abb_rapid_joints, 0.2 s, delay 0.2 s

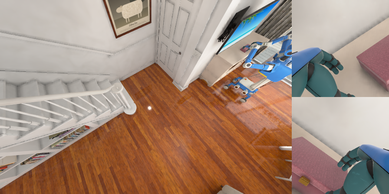R joints 121 70 -98 126 59 -66 99, 569 -92 439, 37 10 -93, 93 -8 36, 62, tips 15 9 124, 21 85 125, 5 86 125. L joints 64 53 -19 106 67 -91 48, 599 141 458, 7 -30 -95, -98 14 -12, 62, tips 15 -8 124, 21 -85 125, 4 -85 126. Torso joints 396. Base. Camera 300 2715 1930, 38 -21 -90, -57 -82 -5
T_ROB_R: MoveAbsJ [121.1,70.2,-97.7,125.9,59.2,-65.9,99.4], vmax, fine, tool0;
T_ROB_R: g_MoveTo 62.0;
T_ROB_R: Set_thumb [15.0,8.6,124.0];
T_ROB_R: Set_index [21.2,85.4,125.4];
T_ROB_R: Set_middle [4.5,85.8,125.5];
T_ROB_L: MoveAbsJ [63.9,52.9,-19.2,106.1,67.3,-90.7,47.6], vmax, fine, tool0;
T_ROB_L: g_MoveTo 62.1;
T_ROB_L: Set_thumb [14.7,-7.8,124.2];
T_ROB_L: Set_index [20.9,-84.8,125.5];
T_ROB_L: Set_middle [4.2,-85.1,125.7];
Set_torso [396.1];
Set_base [0.0,0.0,0.0];

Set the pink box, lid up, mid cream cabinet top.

T_ROB_R: MoveAbsJ [114.3,82.9,-97.6,116.5,80.3,-48.2,78.2], vmax, fine, tool0;
T_ROB_R: g_MoveTo 61.9;
T_ROB_R: Set_thumb [15.1,8.6,124.0];
T_ROB_R: Set_index [21.2,85.1,125.4];
T_ROB_R: Set_middle [4.4,86.1,125.5];
T_ROB_L: MoveAbsJ [61.1,48.6,-19.1,103.0,65.6,-88.2,57.7], vmax, fine, tool0;
T_ROB_L: g_MoveTo 62.2;
T_ROB_L: Set_thumb [14.8,-7.9,124.2];
T_ROB_L: Set_index [20.9,-85.0,125.5];
T_ROB_L: Set_middle [4.3,-84.7,125.7];
